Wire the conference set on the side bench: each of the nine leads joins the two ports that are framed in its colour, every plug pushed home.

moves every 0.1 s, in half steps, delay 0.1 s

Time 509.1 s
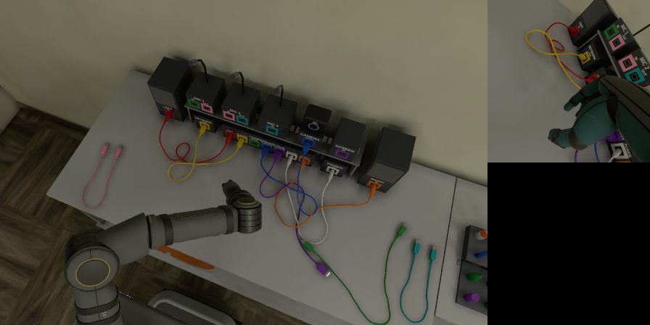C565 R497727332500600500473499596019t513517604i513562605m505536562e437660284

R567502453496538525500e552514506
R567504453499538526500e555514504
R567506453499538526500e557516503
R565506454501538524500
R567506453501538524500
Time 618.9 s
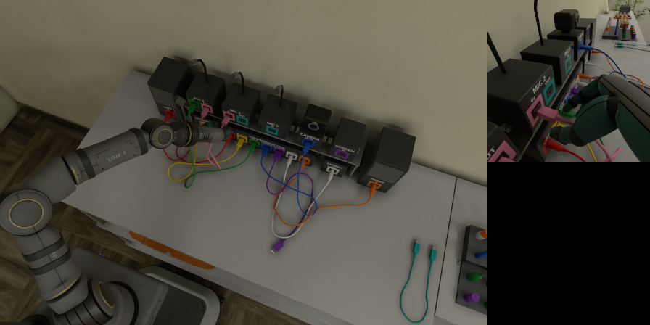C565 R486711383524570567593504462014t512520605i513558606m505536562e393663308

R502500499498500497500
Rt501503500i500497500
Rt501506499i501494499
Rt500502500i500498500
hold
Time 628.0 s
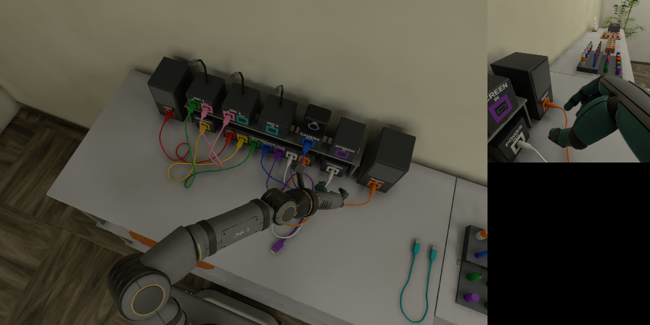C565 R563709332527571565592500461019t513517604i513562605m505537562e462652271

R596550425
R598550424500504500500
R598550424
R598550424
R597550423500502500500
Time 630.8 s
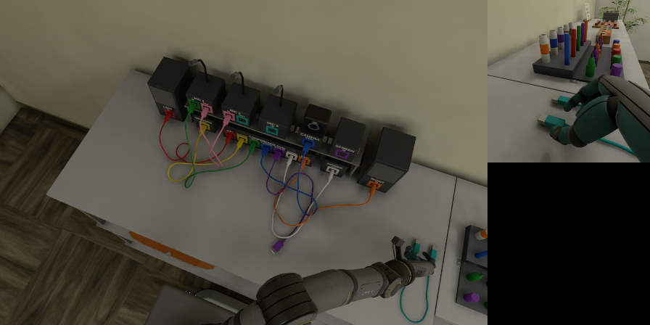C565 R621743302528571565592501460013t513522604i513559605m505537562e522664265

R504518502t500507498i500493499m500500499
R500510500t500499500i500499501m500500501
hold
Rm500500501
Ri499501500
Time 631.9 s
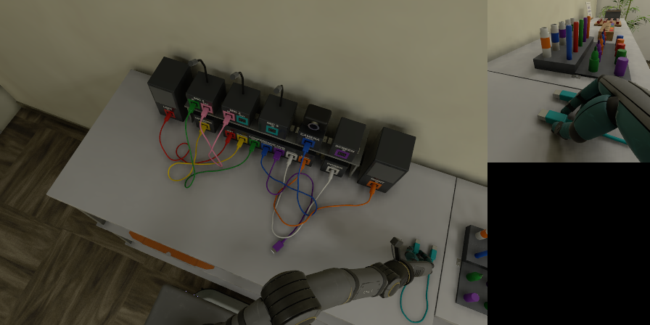C565 R621745302528571565592500461004t513527605i513551606m505537562e524666265

Rt500505499i501494498m500500499
Rt500510496i501490495m500500497
Rt501514495i502486494
Rt500510497i501491497m500500497
Rt500506498i501495498m500500497
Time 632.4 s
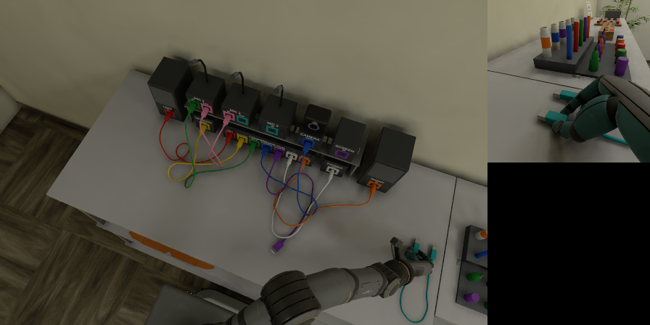C565 R621745302528571565592500461003t514527604i513549605m505537560e524666265

hold
Rm500500497
hold
R501498502t500507498i501493498m500500498
R501492502t501512496i502488496m500500498
R500484500t501514495i502486495
R499464498m500501498
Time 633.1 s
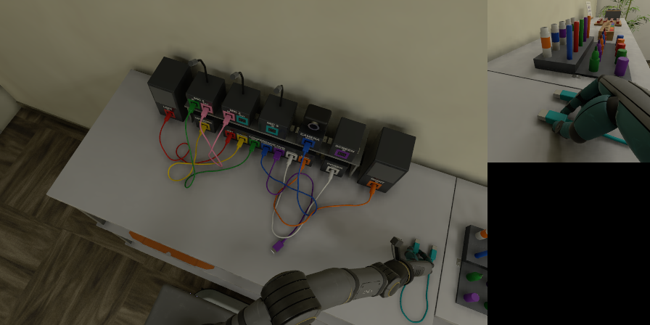C565 R622745302528571565592500461003t513527604i513549605m505537555e523665265

R496446495
R488426487
R478412474m500500499
R467402462500498500500
R457398452t501515495i503484494
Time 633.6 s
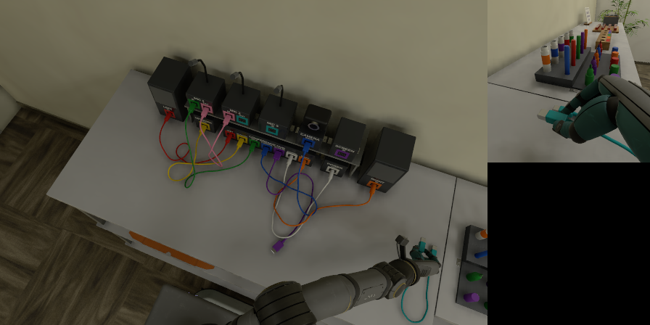C565 R619730299528570565592500460003t514528604i513549605m505538553e517655256

R448398451t501518493i503482492
R441402454498498501500t502521491i504479490
R429412468t503524490i503476488
R418424481500498500500t505526488i500474485
R422444496500498500500t507528486i504472484
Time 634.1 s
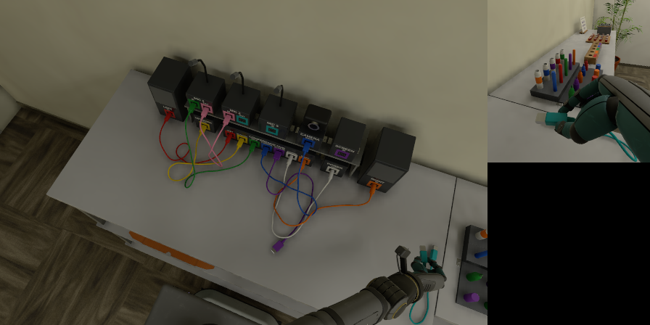C565 R606708289527571565592500461002t510529604i514548605m505538553e500644240

R437462502
R449474506t508529486
R454478505
R442472506t507523490i504478489m500500499e422498539
R423458507t505515494i502485494m500501498
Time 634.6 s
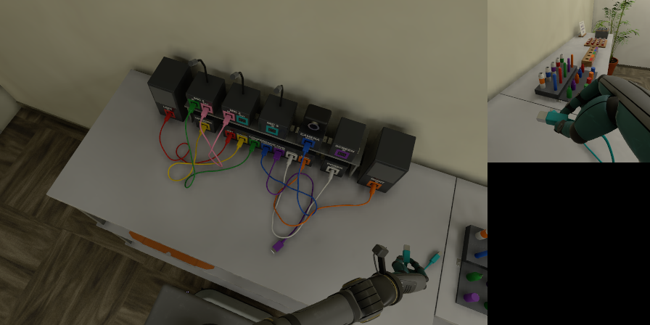C565 R592700289527571565592500462002t512528604i514548605m505538553e484641243

R403450510t504513495i502487495m500500499
R392452519t503517494i503484494
R386464528t502520493i504481492m500500501
R386480538t501522491i504478490m500500501
R386492545t501525489i505475487
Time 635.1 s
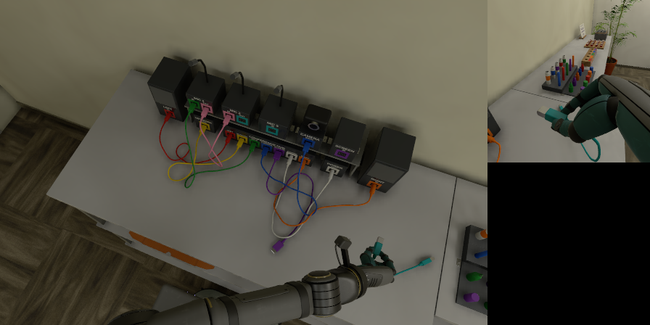C565 R570691292527570566592500462002t516529604i513549605m505538552e455647250

R386498548t502527487i506472485
R386500551t502528486i506471484
R386500551
R386500551e410596500
R386500551e420598493
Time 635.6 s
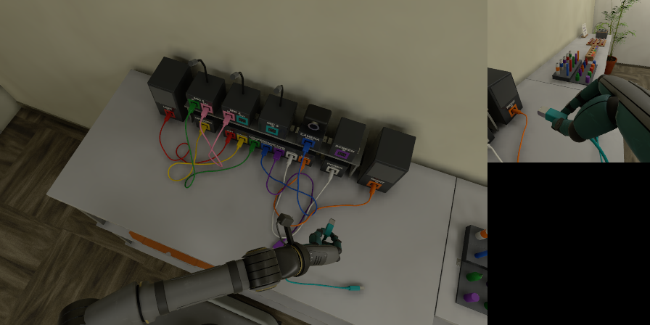C565 R543690303527570566592500462002t516529604i513549605m505538552e431665253

R386500551e432598486
R387500552e448580471
R390502557e467554460
R396504565e480534467
R407508577t500528486i506471483e492512479
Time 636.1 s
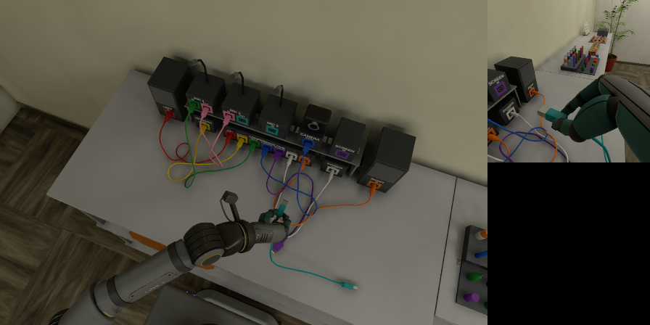C565 R518691315527570566592500462002t516529604i513549605m505538552e419682247

R417512589e502490493
R425516596e509480508
R428516601t501525488i506473485e511484524
R431518602t501528486i506471483e513488538
R437518602
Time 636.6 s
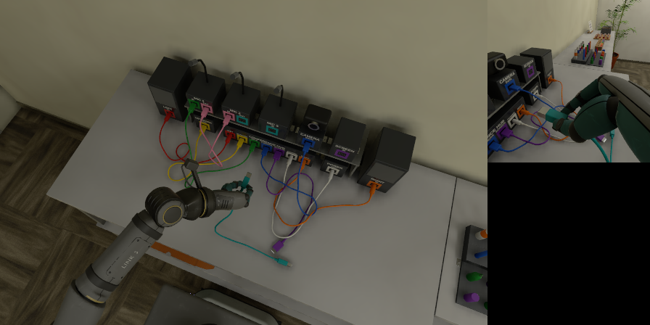C565 R499694335527571565592500461002t515529604i513549605m505538552e421681250

R451518604
R474518612
R497520617500498503500
R520522620
R530526610
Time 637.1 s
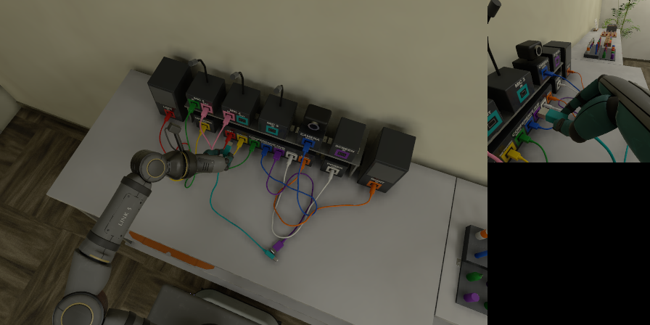C565 R491698360527571565592500462002t514529604i513549605m505538552e427682269

R529532593498498501500
R524538569e540514557
R518544544e525510534
R512542523t503525488i506472485e512508516
R508534511t503523490i505475487
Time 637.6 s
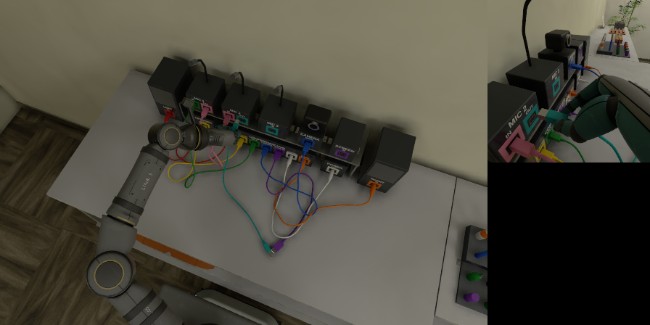C565 R495707378526572564593500462002t513529604i513549605m505538552e435685281

R505522506t501515494i503482492m500500499
R504510502t501512496i503486494
hold
Rt504512496m500500501
hold
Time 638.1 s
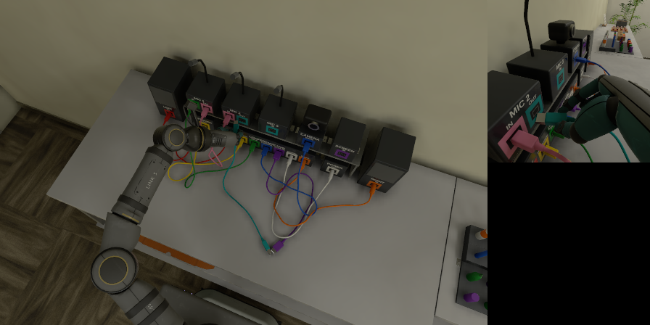C565 R496711379526572565593500462003t510528604i516548605m505538552e435687282

Rt506514496i500487495
hold
hold
hold
R504498499
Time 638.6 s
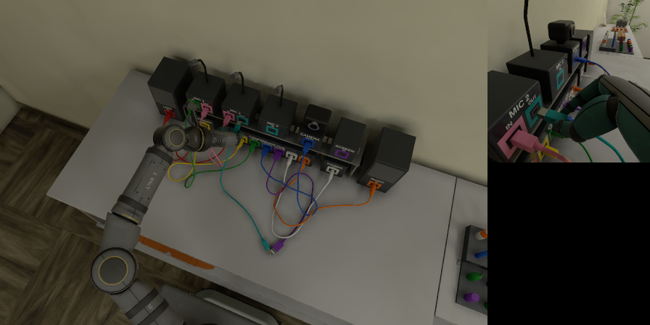C565 R496711379526572565593500462003t515528604i514549605m505538553e435686282

hold
hold
R502500499
hold
Rt500513495i502487495
R501500502494500502500t500512496i502488496
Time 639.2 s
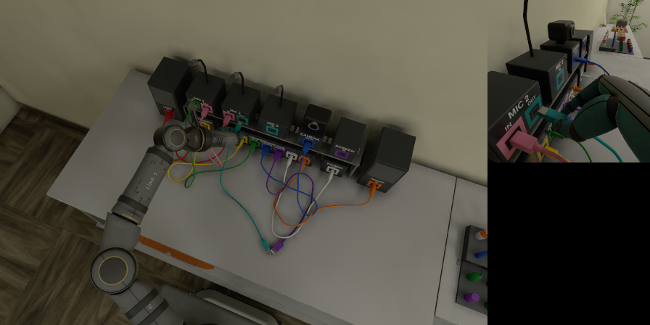C565 R496711378526572565593500462003t515528604i514549605m505538553e435686282

R501500504489500506500t500511496
R500500507485500506500i501489496
R500500507485500506500t501510497
R502498506489500506500
R505498506
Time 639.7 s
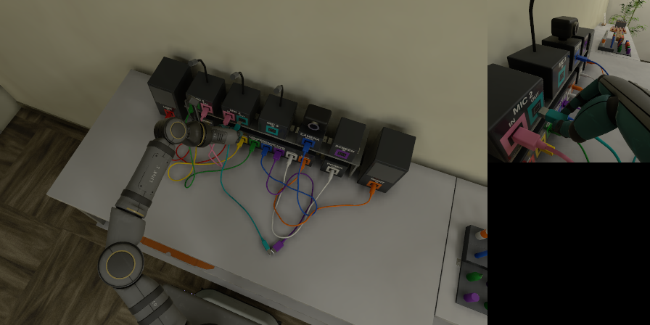C565 R496711380523579557593500462003t514528604i513549605m505538553e440685285

R505498506i502490497
R504500509
R506500508
R505500506
R504498505i502488496
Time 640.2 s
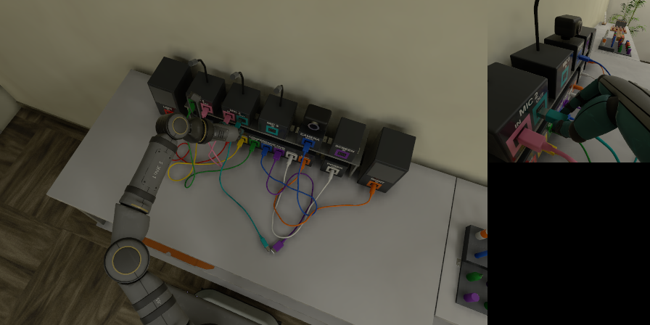C565 R496711381523579557593501462003t514528604i514550606m505538553e442685287

Rt502513496i502486495
Rt502515494i502484493
Rt503517494i503482492
Rt503519493i504480491
Rt503521491i502478489
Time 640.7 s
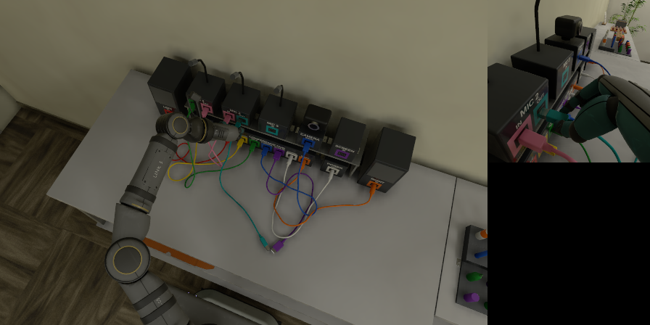C565 R497711381523579557593501462002t512529604i520548605m505538553e442685287

Rt506520492i498478489
Ri503478490
Rt507519492i503481491
Rt506513496i502488496
Rt505512496i502489496
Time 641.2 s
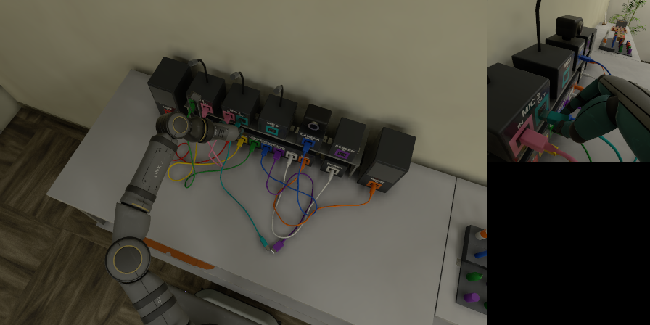C565 R497711381523579557593501462003t513528604i513549605m505538553e442685287

R501500494t504514495i502487495
R499500488t505516494i503484493
R502500489t504514495i503485494
R506500495t501509497i501490496
R510500503
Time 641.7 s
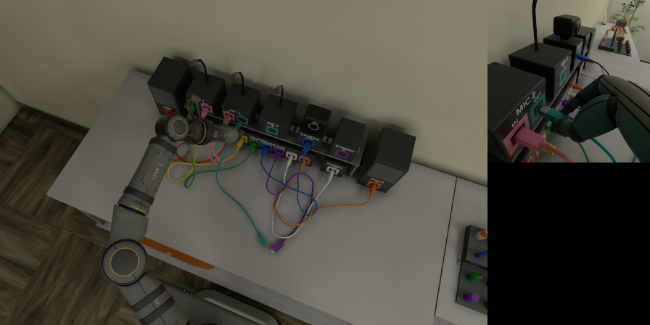C565 R497711380523579557593501462003t516528604i514549605m505538553e441685286

R508500507
R505500506
R504500505
hold
hold
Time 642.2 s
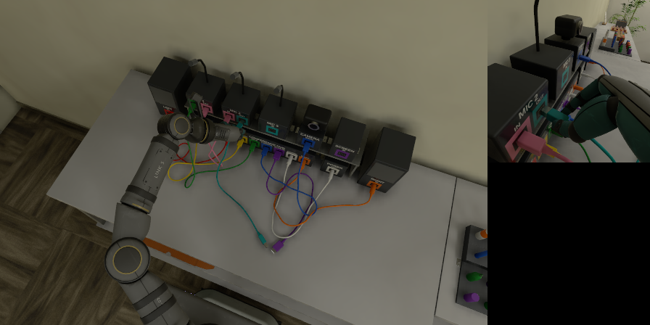C565 R497711381523579557593501462003t515528604i513549605m505538553e442685287

hold
R501498494
R497498490
R492496493t499509498
R490496500
R495496506
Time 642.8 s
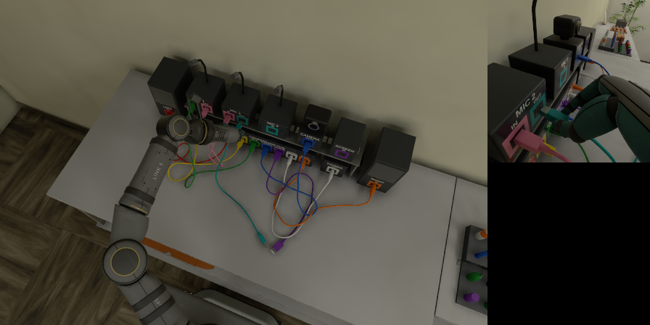C565 R496711380523579557593501462004t515527604i513549605m505538553e441685286

R500498507
R505498506
R505500506
hold
hold
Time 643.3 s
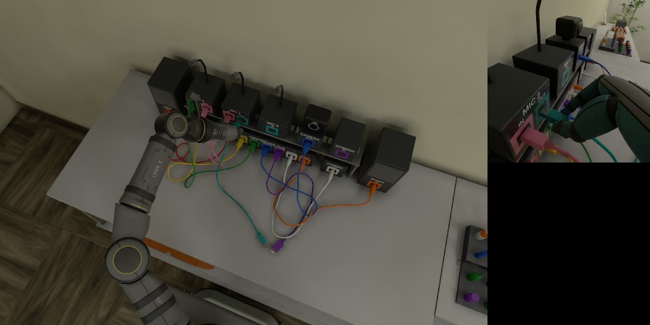C565 R496711382523579557593501462004t513527605i513549605m505538553e442685287

Rt502513496i502488496
Rt503515495i503486495
Rt503517494i503484494
Rt503520492i503480491
R501498494t504521491i503478490
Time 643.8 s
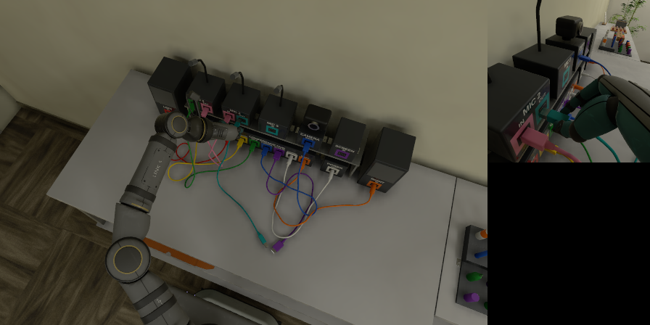C565 R496711382523579557593501462003t513528604i515549605m505538553e442685287

R500500490
R503502490
R507506492t503514495i502484494
R510504500t502508498i501490497
R508502504
